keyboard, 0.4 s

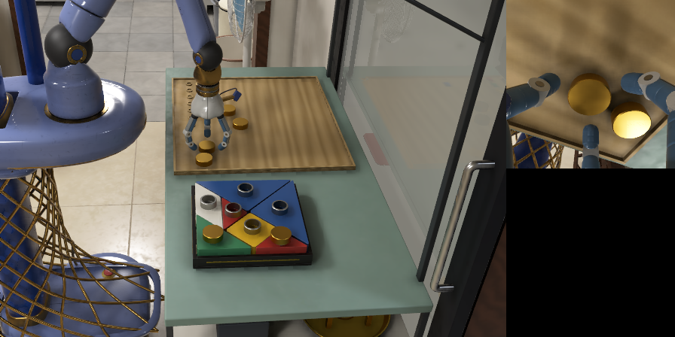R -79 921 1421, 0 100 -1, 7 -1 -100, 66, tips 0 -41 147, 35 20 147, -35 21 147. Base. Camera 1796, 3 58 82, 100 -5 0

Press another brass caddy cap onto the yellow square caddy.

> f5
